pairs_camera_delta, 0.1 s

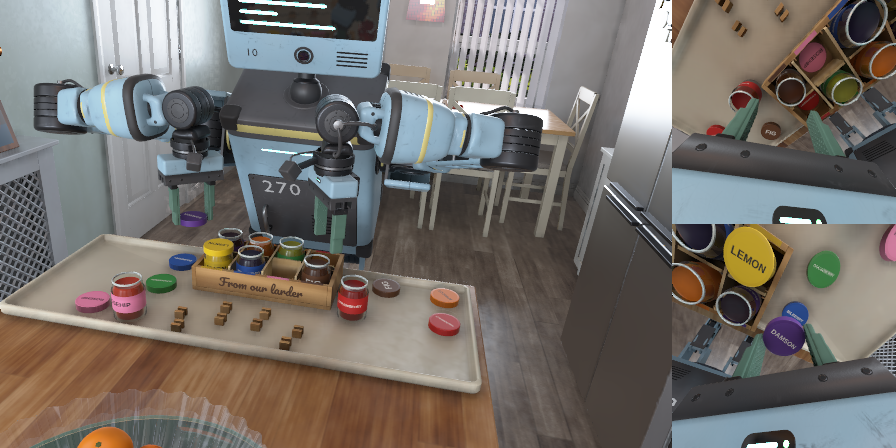R -278 -17 1008, -7 92 39, -84 15 -51, 53. L -14 23 913, -7 92 39, -37 -39 84, 67. Base. Camera 1409, 7 -92 -39

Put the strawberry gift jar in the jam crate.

R: position x=+46 y=-14 z=-11 rotation rx=+0.3 ry=-1.7 rz=-0.9 grip=-11 | L: position x=+31 y=+22 z=-29 rotation rx=-0.8 ry=+6.0 rz=+2.1 grip=+1
